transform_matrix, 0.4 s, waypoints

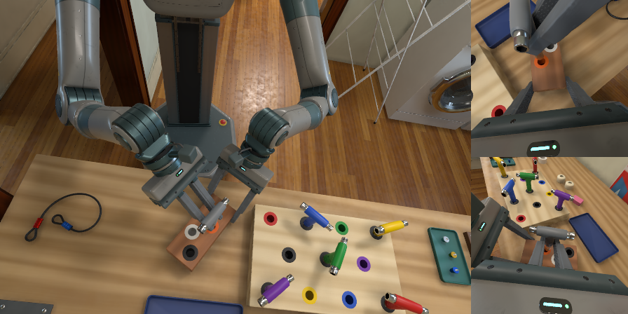R 699 46 118, 47 53 -71, 75 -67 0, 21. L 643 80 32, 39 -34 -86, -66 -75 0, 80. Camera 859 -3 714, -47 17 -87, 9 99 14
right matrix: 0.470 0.747 0.471 0.699 0.529 -0.665 0.527 0.046 0.707 0.002 -0.707 0.118; gripper: 0.021
left matrix: 0.639 -0.664 0.389 0.643 -0.569 -0.748 -0.341 0.080 0.517 -0.004 -0.856 0.032; gripper: 0.080

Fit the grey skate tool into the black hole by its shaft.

right matrix: 0.470 0.747 0.471 0.754 0.529 -0.665 0.528 -0.002 0.707 0.001 -0.707 0.118; gripper: 0.000
left matrix: 0.641 -0.663 0.388 0.643 -0.569 -0.749 -0.340 0.081 0.515 -0.003 -0.857 0.030; gripper: 0.070
